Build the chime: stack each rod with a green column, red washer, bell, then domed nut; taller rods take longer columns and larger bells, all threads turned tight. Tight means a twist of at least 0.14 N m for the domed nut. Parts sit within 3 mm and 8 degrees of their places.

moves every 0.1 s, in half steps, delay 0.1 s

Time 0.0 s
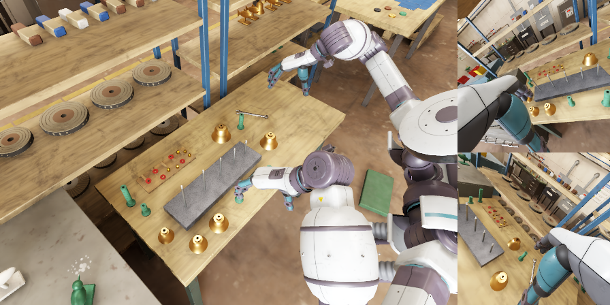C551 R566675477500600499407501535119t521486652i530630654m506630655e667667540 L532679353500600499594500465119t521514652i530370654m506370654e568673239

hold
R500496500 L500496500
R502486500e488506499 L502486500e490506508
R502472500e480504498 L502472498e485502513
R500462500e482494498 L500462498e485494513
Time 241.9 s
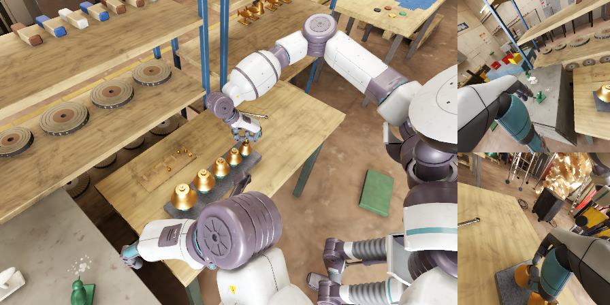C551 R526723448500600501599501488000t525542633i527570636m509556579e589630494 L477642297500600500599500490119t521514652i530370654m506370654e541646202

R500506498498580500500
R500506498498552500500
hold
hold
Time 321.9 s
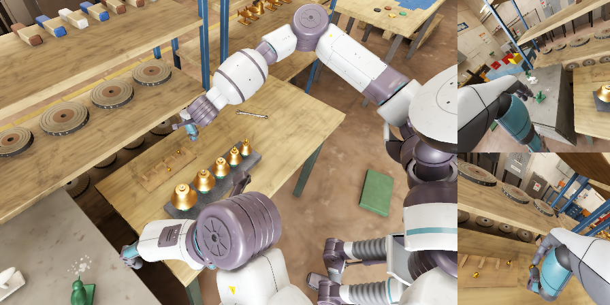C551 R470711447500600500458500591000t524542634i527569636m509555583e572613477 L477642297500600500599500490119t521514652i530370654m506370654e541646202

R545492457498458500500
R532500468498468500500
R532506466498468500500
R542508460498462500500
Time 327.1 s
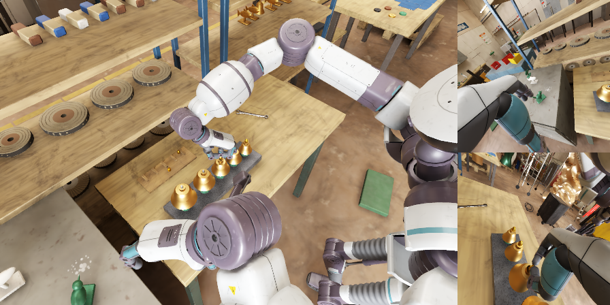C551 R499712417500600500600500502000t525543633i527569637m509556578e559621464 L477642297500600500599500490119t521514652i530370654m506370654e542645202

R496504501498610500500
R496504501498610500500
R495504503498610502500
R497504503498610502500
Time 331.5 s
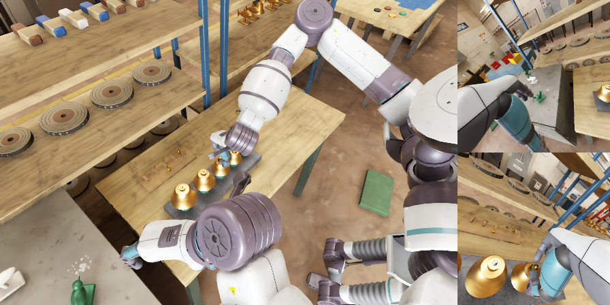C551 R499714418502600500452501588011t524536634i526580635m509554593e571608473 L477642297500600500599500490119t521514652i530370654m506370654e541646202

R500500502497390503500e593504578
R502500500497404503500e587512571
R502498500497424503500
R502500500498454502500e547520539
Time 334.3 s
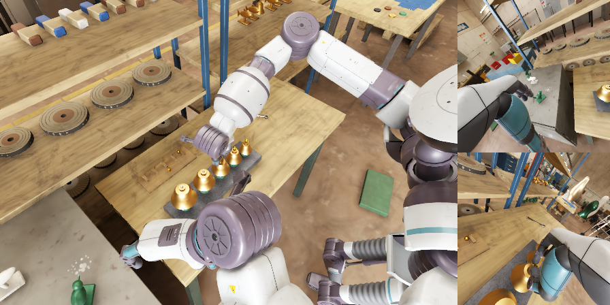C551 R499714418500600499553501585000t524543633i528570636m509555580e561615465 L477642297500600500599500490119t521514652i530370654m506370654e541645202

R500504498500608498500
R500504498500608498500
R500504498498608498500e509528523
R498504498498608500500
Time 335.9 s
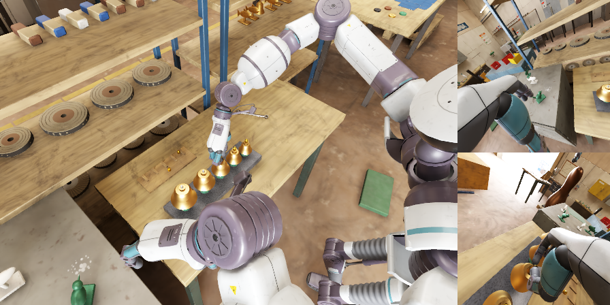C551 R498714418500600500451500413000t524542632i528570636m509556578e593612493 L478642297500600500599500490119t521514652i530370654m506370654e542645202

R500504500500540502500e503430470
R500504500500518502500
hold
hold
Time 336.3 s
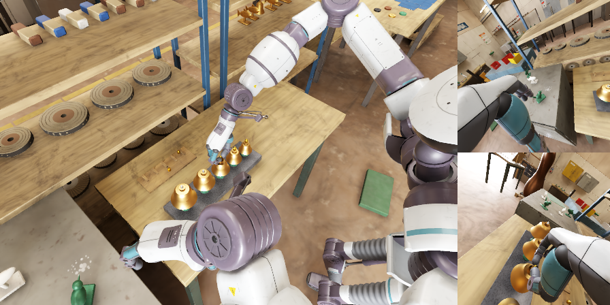C551 R497714418500600499431499427000t524542633i528570635m509556578e595599488 L477642297500600500599500490119t521514652i530370654m506370654e541646202

R500500500500500500500
hold
hold
hold
hold
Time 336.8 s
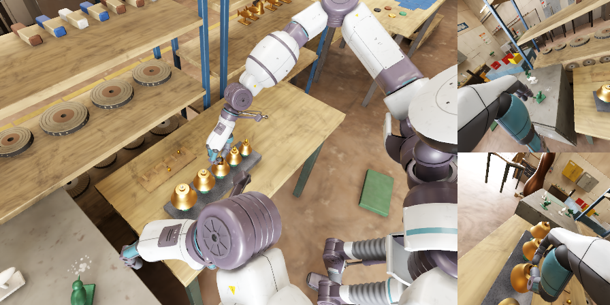C551 R497714418500600499431499427000t524542633i528570636m509556578e595598488 L477642297500600500599500490119t521514652i530370654m506370654e541646202

R500502500t501505498i500495497
R500504500502496502500t500501500i500499500
R502504500502494502500t500499500i500501500
R502504500500490500500t500499500
R500504500500472500500t500498500i500502500
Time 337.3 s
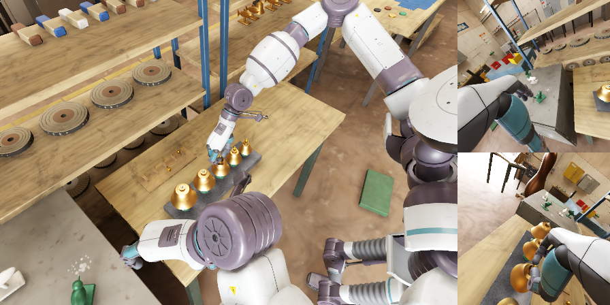C551 R498714418499600500433499426001t524542633i528570636m509556578e595599489 L478642297500600500599500490119t521514652i530370654m506370654e541646202

R498502502500450500500t500498500
R499502504500430500500t500495500i500505500
R500500502498414500500t500493500i499509499m500499506
R498500500498402498500t501496500m500499507
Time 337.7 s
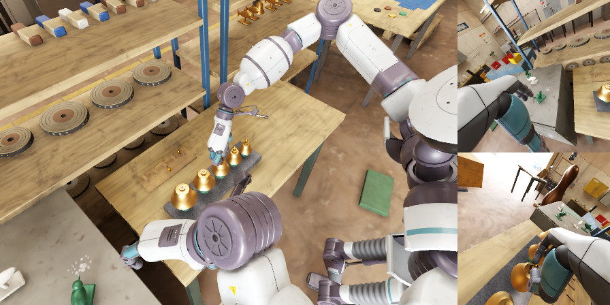C551 R498714418499600500460500408005t523539633i528573636m509556578e594615494 L478642297500600500599500490119t521514652i530370654m506370654e541646202

R499500496500394498500t501499501m500501509
R499500496500390498500t500502500i499501500m500500508e411534441
R499500496500388498500t500501500m500500507
R498500498502388498500
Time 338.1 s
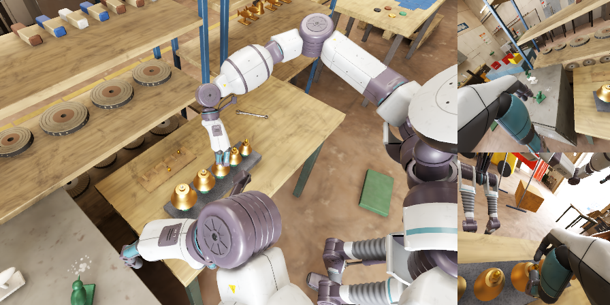C551 R498715418498600499533499406012t524535633i526580635m509555588e581628489 L477642297500600500599500490119t521514652i530370654m506370654e541646202

R500500498502390498500e417502422
R500498498504390499500
R500498498504390499500
R500498498504388499500e456478441
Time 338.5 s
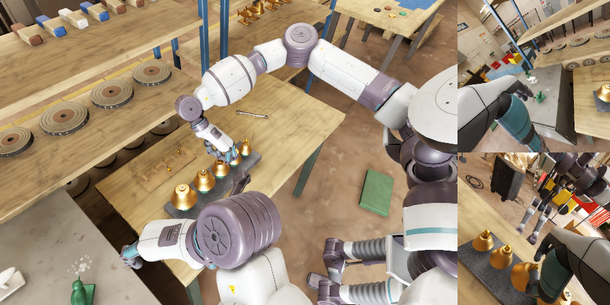C551 R499715418499600497591500458011t524536633i526580635m509555592e565629475 L477642297500600500599500490119t521514652i530370654m506370654e541646202

R500500498504388499500e465462445
R500498498504390501500e474442451
R502498500504390501500e488438462
R502498500504390501500
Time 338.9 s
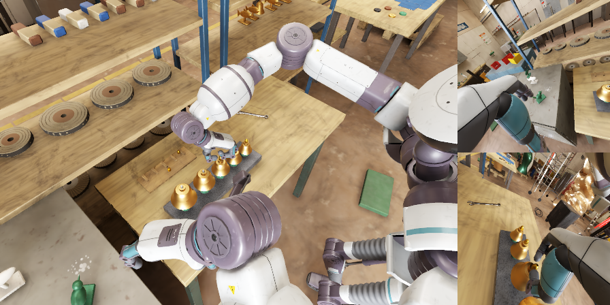C551 R499715418500600497593501537011t524536633i526580635m509555592e558623464 L477642297500600500599500490119t521514652i530370654m506370654e541646202

R502498502504390501500
R500498502502390502500e524458514
R500500502502390502500
R500498502502388502500e545474545
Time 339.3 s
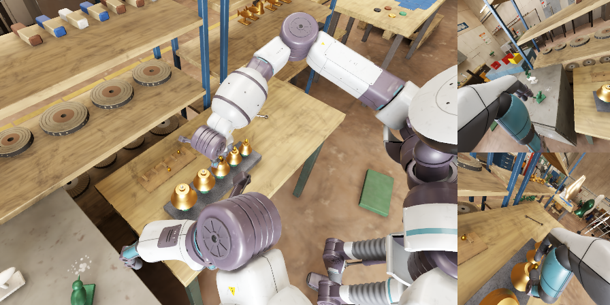C551 R499715418501600499538501592011t524536633i526580635m509555592e561614464 L477642297500600500599500490119t521514652i530370654m506370654e541646202

R500496500500388502500
R502498500499390504500
R502498502499390504500
R500498502498390502500e589490577
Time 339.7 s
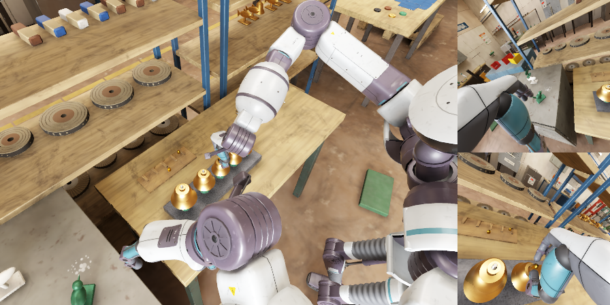C551 R499715418502600500460500592011t524536633i526580635m509555592e571610474 L477642297500600500599500490119t521514652i530370654m506370654e541646202

R500498500498390502500
R500498500497402503500
R500498500497422503500
R498498500495452503500e547518537
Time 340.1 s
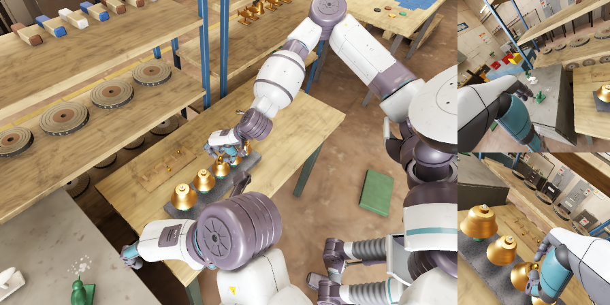C551 R499715419501600502408501538011t524536633i526580635m509555592e588609489 L478642297500600500599500490119t521514652i530370654m506370654e541646202

R500498500496480501500
R500500500498494502500
hold
hold
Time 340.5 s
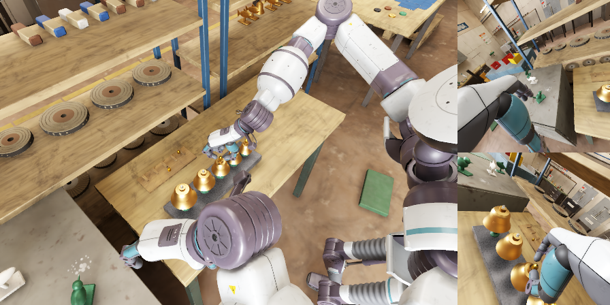C551 R499714419500600500401500517011t524536633i526580635m509555592e594611493 L477642297500600500599500490119t521514652i530370654m506370654e541646202

hold
R500500500500502500500t500504500i500496500
hold
R498500500500502500500i501495500
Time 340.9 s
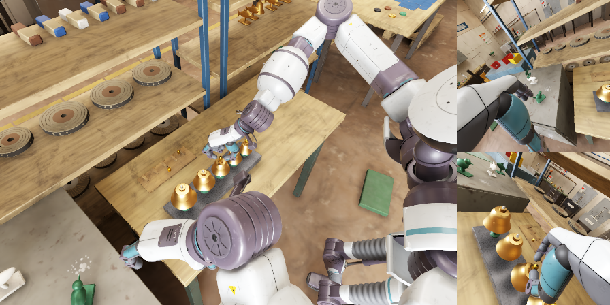C551 R499714419500600500402500517010t524537633i526579635m509555592e594611493 L478642297500600500599500490119t521514652i530370654m506370654e541646202

R498500500500504500500t500502500i501495500
R498500500500504500500t500502500i501495500
R498500500500504500500t500503500i500495500
R498500502500510500500t500503500i500495500
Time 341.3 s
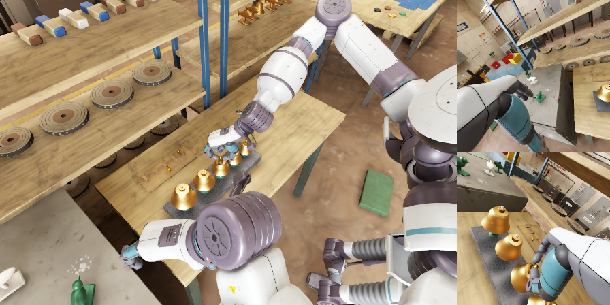C551 R498714419500600500402500520003t524540633i527573635m509555592e593612493 L477642297500600500599500490119t521514652i530370654m506370654e541646202

R500500502500520500500t500501500i500495500
R500500500500536500500t500502499i500499499
R502502500500554500500t501505497i501496497m500499497
R502502500500576498500t501509496i501493495m500499496e435494451
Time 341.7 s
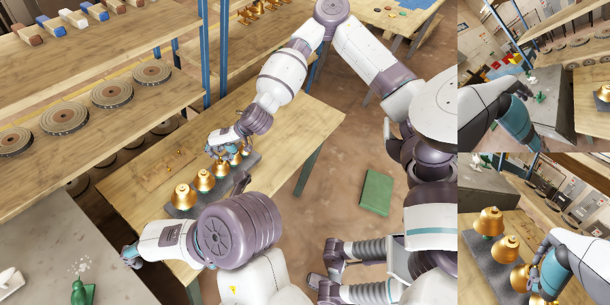C551 R498714419500600500406500534001t524541633i527570636m509555592e591612491 L478642297500600500599500490119t521514652i530370654m506370654e541646202

R502502500500596498500
R502502498502606498500t501509497i502491495m500500496e410502424
R502502498502608498500m500500496
R502502498502608498500m500500496e424518430
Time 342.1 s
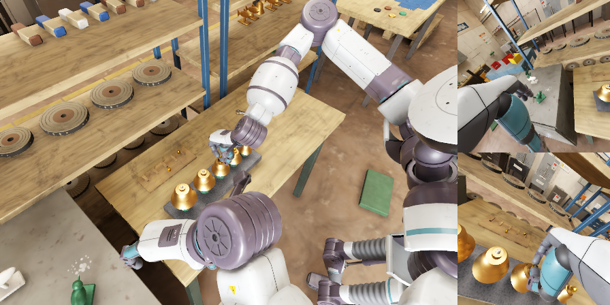C551 R499714419500600498446501584000t525542633i527571635m509554588e576612480 L477642297500600500599500490119t521514652i530370654m506370654e541646202

R502502498503610497500m500500496
R500502498503610497500e443508436
R500504498503608497500t500508497m500500496e454502442
R500502498503608497500
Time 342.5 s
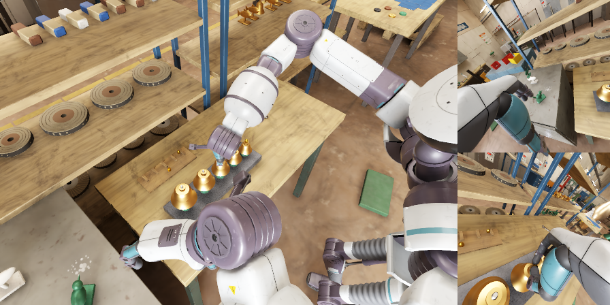C551 R499714418500600499522501598000t525543633i528571636m509554583e563616468 L477642297500600500599500490119t521514652i530370654m506370654e541646202

R500502498500610498500e476532480
R500504498500610498500i501490495m500501498
R500504498498608498500e498528508
R500504498498608498500
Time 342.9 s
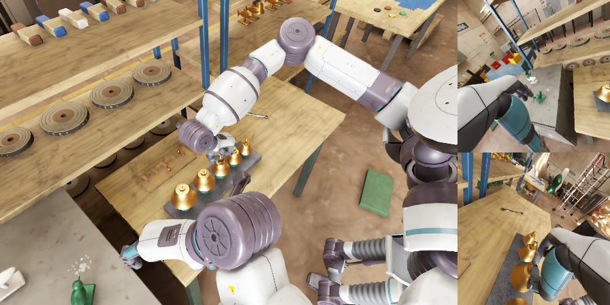C551 R499714418500600500585500552000t525543633i527571636m509554580e558620463 L477642297500600500599500490119t521514652i530370654m506370654e541646202

R500504498498610500500
R498504498498610500500
R498504498498610500500
R498504500498610500500
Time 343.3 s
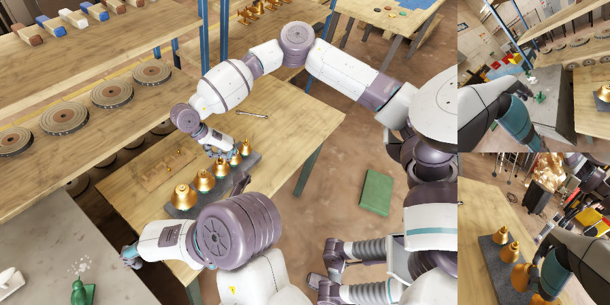C551 R499714418500600500597500476000t525542633i527570636m509555579e562625470 L477642297500600500599500490119t521514652i530370654m506370654e541646202

R498504500498610500500
R498504500498610502500
R498504500498610502500
R500504502498610502500
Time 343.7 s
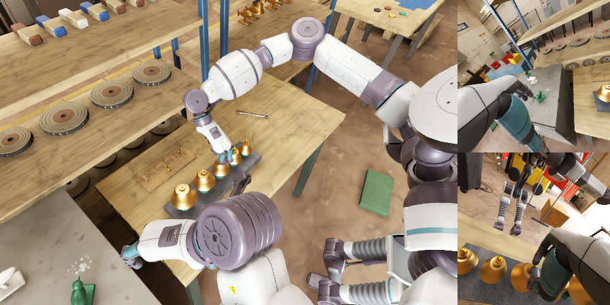C551 R498714418500600501551501414000t525542633i527570636m509555579e575627483 L478642297500600500599500490119t521514652i530370654m506370654e541646202

R500504502498610502500e585460552
R500504502497604503500
R500504502497598503500
R500504500497584503500e535406489
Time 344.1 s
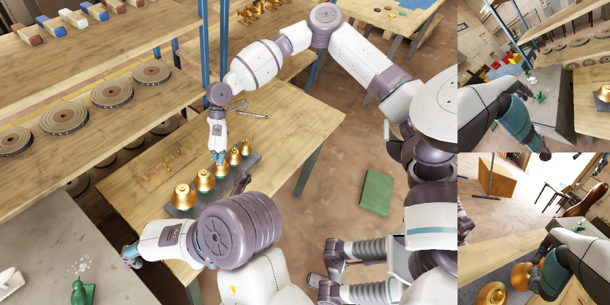C551 R498714418500600501475501403000t524542633i527570636m509555579e591618493 L478642297500600500599500490119t521514652i530370654m506370654e542645202

R500504500498566502500
R500504500498542502500
R500504500500518502500
hold
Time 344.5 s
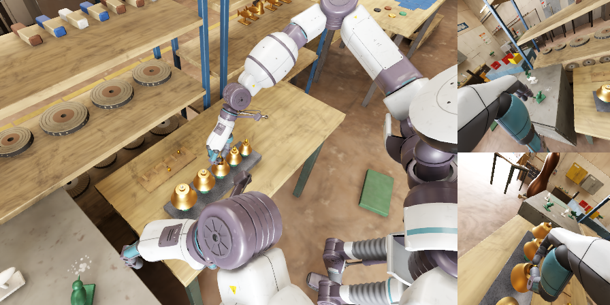C551 R498714418500600499433499426000t524542633i527570636m509555579e595600489 L478642297500600500599500490119t521514652i530370654m506370654e541646202

hold
hold
R500500500500500500500
hold
